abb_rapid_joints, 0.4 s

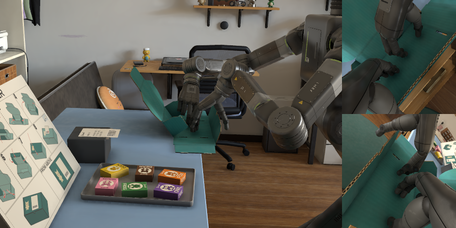R joints 56 27 -60 86 79 -66 -47, 485 -44 878, 13 2 -99, 1 100 2, 48, tips 15 15 124, 24 78 125, 6 78 125, -10 40 66, -22 39 60. L joints 42 25 -53 115 30 -94 44, 411 56 890, -14 4 -99, -95 28 14, 96, tips 15 10 123, 21 -102 125, 4 -105 125, -12 -107 122, -28 -102 104. Torso joints 324. Base. Camera 517 1486 1341, 2 -96 -27, -100 -3 3
T_ROB_R: MoveAbsJ [55.6,27.2,-60.2,85.6,79.3,-65.7,-47.4], vmax, fine, tool0;
T_ROB_R: g_MoveTo 47.8;
T_ROB_R: Set_thumb [14.7,15.2,124.2];
T_ROB_R: Set_index [23.7,78.2,125.4];
T_ROB_R: Set_middle [6.5,77.8,125.3];
T_ROB_R: Set_ring [-9.9,40.0,66.2];
T_ROB_R: Set_little [-21.6,39.2,59.8];
T_ROB_L: MoveAbsJ [41.5,25.3,-52.8,114.9,30.3,-94.1,44.2], vmax, fine, tool0;
T_ROB_L: g_MoveTo 96.0;
T_ROB_L: Set_thumb [15.1,10.3,122.5];
T_ROB_L: Set_index [20.9,-101.6,125.3];
T_ROB_L: Set_middle [4.0,-104.5,125.3];
T_ROB_L: Set_ring [-12.5,-107.1,121.6];
T_ROB_L: Set_little [-27.6,-101.7,103.7];
Set_torso [324.5];
Set_base [0.0,0.0,0.0];

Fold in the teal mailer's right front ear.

T_ROB_R: MoveAbsJ [55.6,27.1,-60.4,85.0,79.4,-66.0,-47.8], vmax, fine, tool0;
T_ROB_R: g_MoveTo 65.1;
T_ROB_R: Set_thumb [14.6,4.7,124.6];
T_ROB_R: Set_index [24.7,92.4,125.6];
T_ROB_R: Set_middle [6.5,85.8,125.3];
T_ROB_R: Set_ring [-9.9,40.1,66.2];
T_ROB_R: Set_little [-21.4,39.2,59.9];
T_ROB_L: MoveAbsJ [40.0,25.5,-53.7,113.2,28.8,-91.3,43.8], vmax, fine, tool0;
T_ROB_L: Set_thumb [14.9,12.8,123.3];
T_ROB_L: Set_index [20.9,-105.6,124.3];
T_ROB_L: Set_middle [3.9,-106.5,125.3];
T_ROB_L: Set_ring [-12.5,-107.0,121.2];
T_ROB_L: Set_little [-28.3,-104.1,102.5];
Set_base [0.1,0.0,0.0];
